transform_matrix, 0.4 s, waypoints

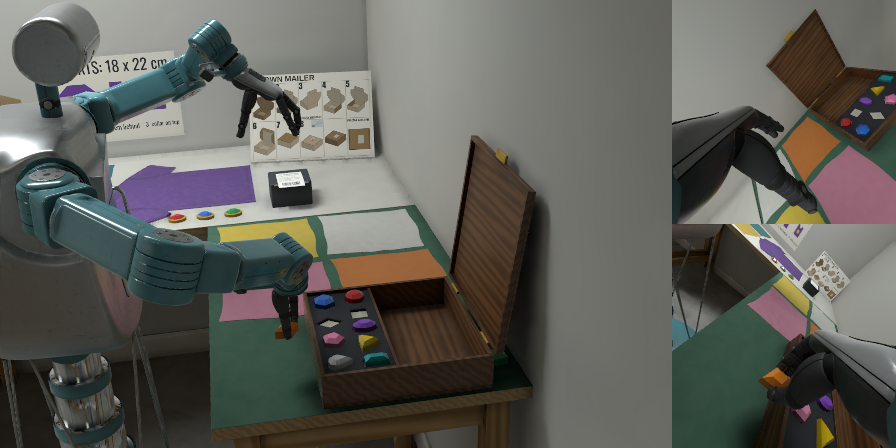R 419 -214 112, -1 0 -100, 23 97 0, 25, tips 15 27 125, 21 67 126, 4 67 125. L 460 119 395, 0 0 -100, -97 24 0, 96, tips 15 12 123, 21 -106 124, 4 -106 125. Base. Camera 233 -1500 899, 20 89 -41, 97 -24 -5
right matrix: -0.974 0.227 -0.008 0.419 0.227 0.974 -0.003 -0.214 0.007 -0.005 -1.000 0.112; gripper: 0.025; thumb: 0.015 0.027 0.125; index: 0.021 0.067 0.126; middle: 0.004 0.067 0.125
left matrix: -0.244 -0.970 0.003 0.460 -0.970 0.244 -0.001 0.119 0.000 -0.003 -1.000 0.395; gripper: 0.096; thumb: 0.015 0.012 0.123; index: 0.021 -0.106 0.124; middle: 0.004 -0.106 0.125
base: 0.000 0.000 0.000

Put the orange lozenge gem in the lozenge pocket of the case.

right matrix: -0.864 0.504 0.002 0.479 0.504 0.864 0.003 -0.171 0.000 0.003 -1.000 0.112; gripper: 0.010; thumb: 0.016 0.039 0.122; index: 0.020 0.059 0.124; middle: 0.004 0.064 0.124
left matrix: -0.244 -0.970 0.003 0.460 -0.970 0.244 -0.002 0.119 0.001 -0.003 -1.000 0.395
